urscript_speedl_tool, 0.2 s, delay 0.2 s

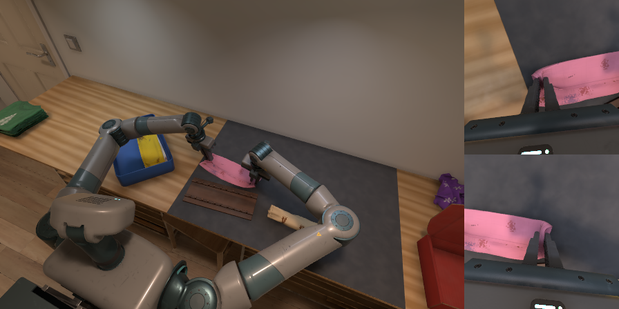R 133 904 668, 2 96 26, 86 11 -49, 13. L -80 903 795, 23 96 14, 83 -12 -55, 11. Base. Camera 1820, 3 74 67, 100 -3 0

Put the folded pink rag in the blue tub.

speedl(in_tool([-0.001, -0.012, 0.001, 0.02, 0.03, 0.01]), a=5) # right
rq_move(244) # right
speedl(in_tool([0.001, 0.013, 0.001, 0.00, 0.00, 0.00]), a=5) # left
rq_move(244) # left
set_base([0.000, 0.000, 0.00])
